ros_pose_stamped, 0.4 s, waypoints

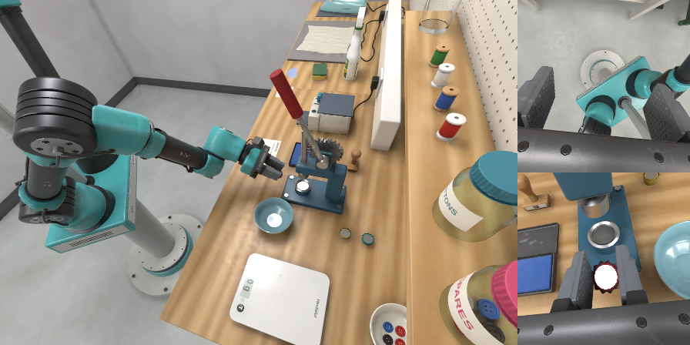R 704 -340 979, 73 -52 -45, -58 -81 1, 27. L 333 36 1442, 26 -33 -91, -67 -74 7, 94. Camera 586 -786 1572, 8 61 -79, 95 -28 -12
right_pose: {position: {x: 0.7040, y: -0.3400, z: 0.9790}, orientation: {x: 0.811, y: -0.258, z: 0.499, w: 0.163}}
right_gripper: {position: 0.0266}
left_pose: {position: {x: 0.3331, y: 0.0356, z: 1.4425}, orientation: {x: 0.915, y: -0.342, z: 0.185, w: 0.109}}
left_gripper: {position: 0.0940}

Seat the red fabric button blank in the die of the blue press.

right_pose: {position: {x: 0.7162, y: -0.3458, z: 0.9695}, orientation: {x: 0.811, y: -0.258, z: 0.499, w: 0.162}}
right_gripper: {position: 0.0000}
left_pose: {position: {x: 0.3331, y: 0.0357, z: 1.4424}, orientation: {x: 0.915, y: -0.342, z: 0.185, w: 0.109}}
